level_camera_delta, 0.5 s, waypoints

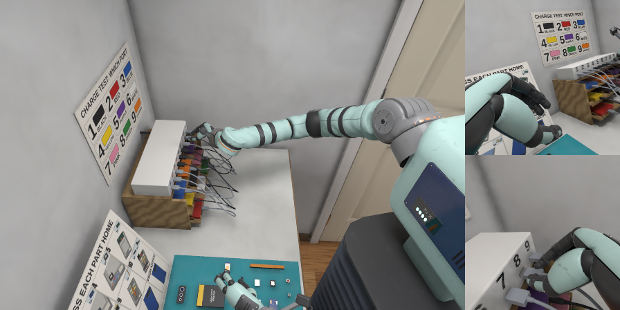R -143 681 766, -83 55 11, 11 -3 99, 3, tips 13 29 104, 13 50 105, 6 38 53. L 5 667 265, -17 69 70, 84 47 -26, 26, tips 13 -20 104, 18 -58 105, 4 -58 105. Base. Camera 875, 0 71 70, 100 0 0

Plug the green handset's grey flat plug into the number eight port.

R493500500499502500497t504529486i506472484m500500500 L500500500500500500501t500500500i500500500m500501500 B500500500
